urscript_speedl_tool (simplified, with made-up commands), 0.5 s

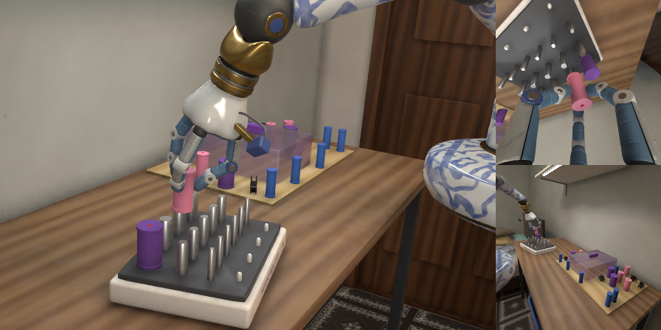R -72 268 740, -38 92 13, -91 -34 -24, 24, tips 0 -20 146, 19 10 146, -16 9 145. Base. Camera 445, 2 31 95, 100 -6 0

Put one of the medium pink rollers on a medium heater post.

speedl(in_tool([0.069, -0.001, 0.012, -0.01, 0.03, -0.03]), a=5)
rq_move(238)
set_thumb([0.000, 0.000, 0.000])
set_index([0.000, 0.000, 0.000])
set_middle([0.000, 0.000, 0.000])
set_base([0.000, 0.000, 0.000])
